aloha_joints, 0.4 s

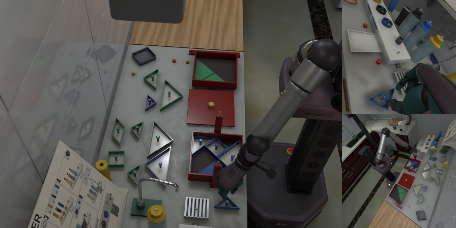R joints -77 51 -21 98 -26 -1 53, 352 488 89, 0 -1 -100, 74 67 -1, 10, tips 15 29 124, 15 65 125, 6 44 74, -10 40 66, -22 39 60. Torso joints 745. Base. Camera 488 1201 1363, 7 -64 -76, -99 -10 0
[-1.344, 0.887, -0.361, 1.712, -0.455, -0.015, 0.918, 0.11, 0.015, 0.029, 0.124, 0.015, 0.065, 0.125, 0.006, 0.044, 0.074, -0.010, 0.040, 0.066, -0.022, 0.039, 0.060, 0.745, 0.000, 0.000, 0.000]

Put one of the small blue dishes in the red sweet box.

[-1.356, 0.927, -0.378, 1.702, -0.442, -0.049, 0.924, 0.11, 0.015, 0.029, 0.124, 0.015, 0.065, 0.125, 0.006, 0.044, 0.075, -0.010, 0.041, 0.066, -0.021, 0.039, 0.060, 0.745, 0.000, 0.000, 0.000]
